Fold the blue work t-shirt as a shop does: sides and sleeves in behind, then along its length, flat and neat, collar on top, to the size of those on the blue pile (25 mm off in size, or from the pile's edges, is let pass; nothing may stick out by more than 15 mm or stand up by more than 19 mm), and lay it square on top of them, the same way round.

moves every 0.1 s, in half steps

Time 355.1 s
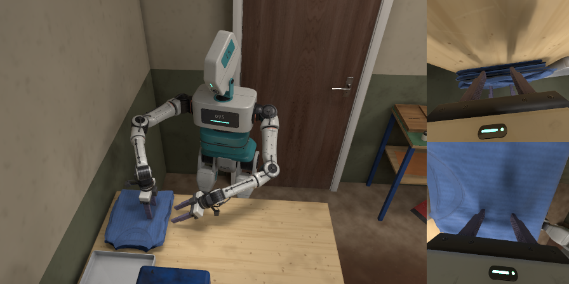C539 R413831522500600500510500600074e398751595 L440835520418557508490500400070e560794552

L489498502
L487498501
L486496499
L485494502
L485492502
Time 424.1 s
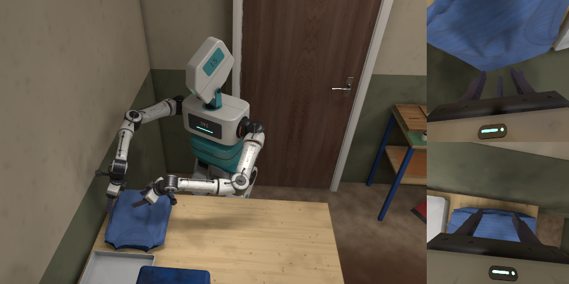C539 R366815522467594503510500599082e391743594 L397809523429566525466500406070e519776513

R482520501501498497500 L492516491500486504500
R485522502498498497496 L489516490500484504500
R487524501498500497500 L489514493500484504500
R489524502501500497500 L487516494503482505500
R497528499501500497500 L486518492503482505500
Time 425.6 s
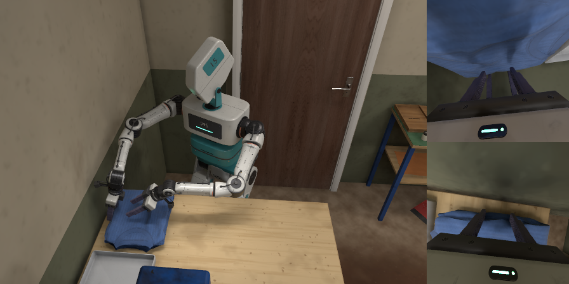C539 R362832522471596503510500600071e390753593 L387822520421560507491500400070e516784517

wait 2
R503502501
R506502499
R506502499
R509502499
R511502498
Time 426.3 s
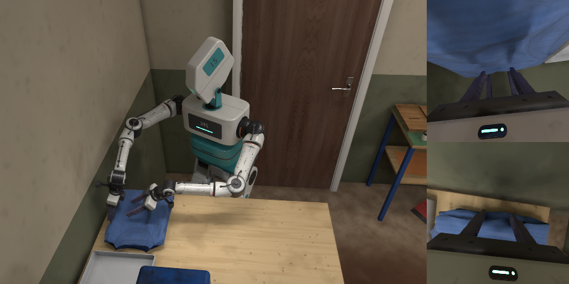C539 R364832522470595503510500600071e390753593 L387822520421560507491500400070e516784517

R511502498
R511502498e503490501
R511502498
R511502498
R509504499
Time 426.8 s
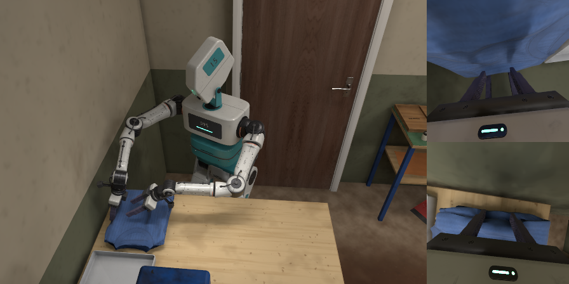C539 R366832522470595503510500600071e391752593 L387822520421560507491500400070e516784517

R509502499
R509502499
hold
hold
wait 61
L493496504
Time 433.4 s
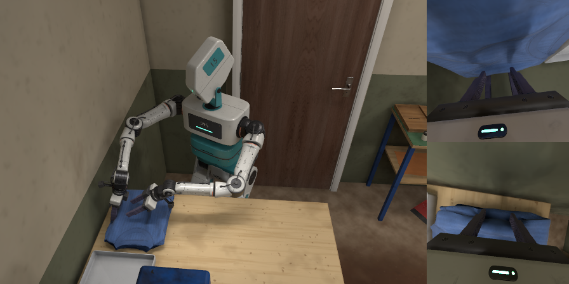C539 R367832522470595503510500600071e391751593 L387822520421560507491500400070e516784517

L486492508
L482492508
L479496508
L478498506
L478502506
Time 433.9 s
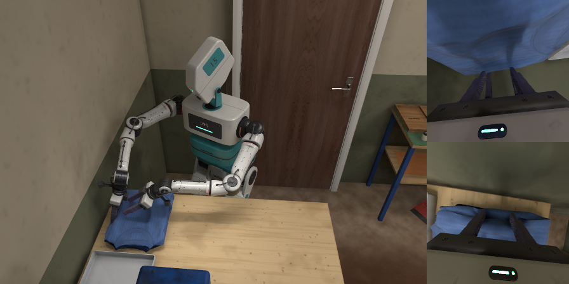C539 R367832522470595503510500600071e391751593 L382820522421561508491500400070e511783519

L479508503
L480512502
L487518501
L493524500
L497526499
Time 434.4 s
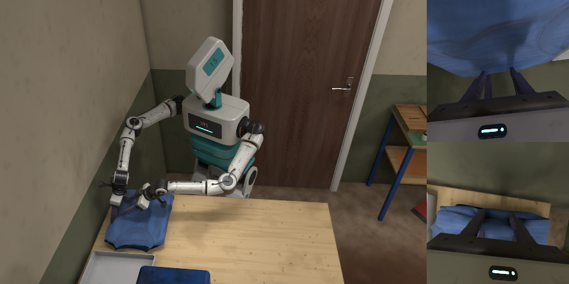C539 R367832522470595503510500600071e391751593 L378824523421561508491500400070e506784522

L500524500e501506502
L500522500e503504501
L501518497
L500510500
hold
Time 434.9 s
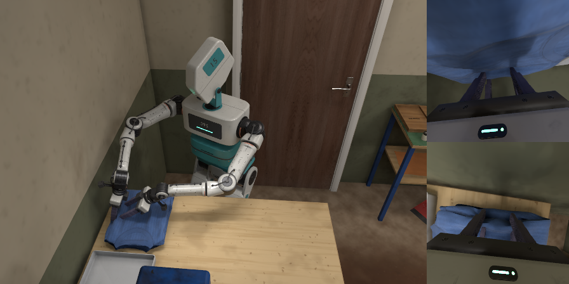C539 R367832522470595503510500600071e391752593 L378829523421560507491500400070e506786523

hold
hold
R500494500
R497486499
R494480501
R489480504500500500503
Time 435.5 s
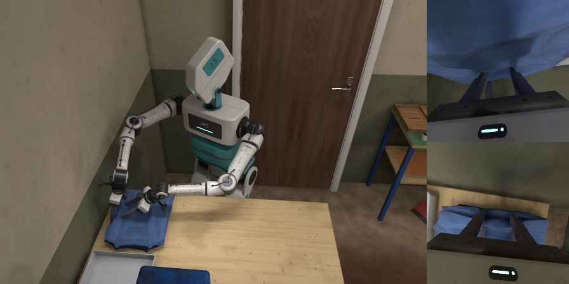C539 R367830522471596503510500600071e390750593 L378829523421560507491500400070e506786523

R487482510
R487482517500500500504
R487488522 L500502500
R489494525
R492500530
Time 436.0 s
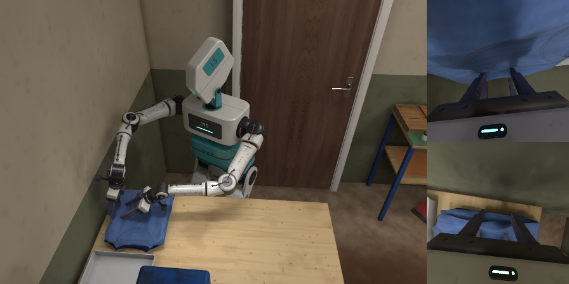C539 R363826527471596503509500600075e386747598 L378829523421560507491500400070e506786523

R496504533
R498508524
R499510514
R501514506
R502520503
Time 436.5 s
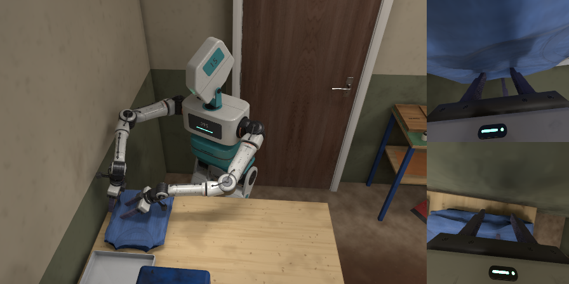C539 R363828532471596503509500600075e382747603 L378829523421560507491500400070e506786523

R501524502
R502524499e502508496
R501514497e503500498
hold
hold
